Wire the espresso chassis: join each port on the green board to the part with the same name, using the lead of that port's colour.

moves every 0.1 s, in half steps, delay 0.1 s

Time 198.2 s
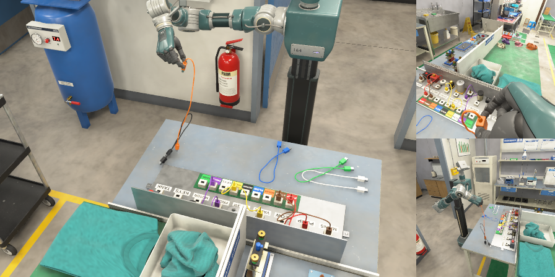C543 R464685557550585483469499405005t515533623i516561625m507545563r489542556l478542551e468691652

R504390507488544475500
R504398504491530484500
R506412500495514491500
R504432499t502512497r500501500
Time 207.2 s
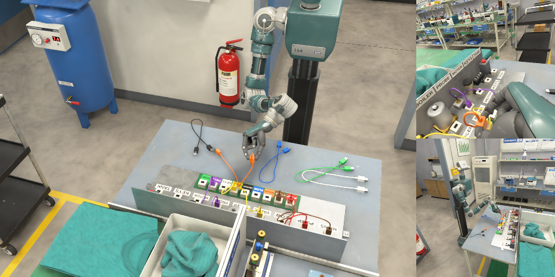C543 R527754497486570430402500520005t516533624i516561625m507545563r490543556l478542551e537760595

R553586439501520499500e509458430
R532584460501512499500e494470454
R514568479e486482475
R506548492e482488486
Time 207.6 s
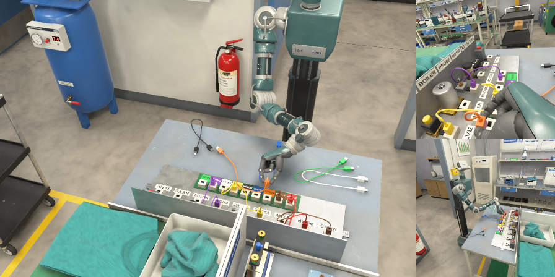C543 R538771483475571434406499535005t516533624i516561625m507545563r490543556l478542551e542753580

R499524499e485492495
R499510501
hold
hold
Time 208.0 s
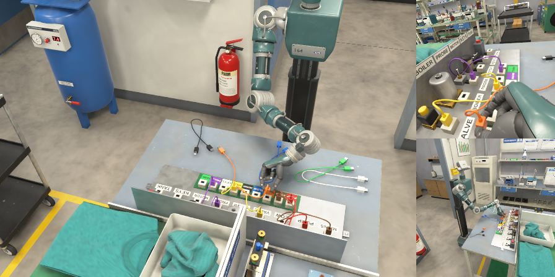C543 R538778482475571435407499536005t516533624i516561625m507545563r490543556l478542551e539751578

hold
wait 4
R503500503501498501500
R504502504501496504500e489496497
R503508503501496504500i501488496e489496497
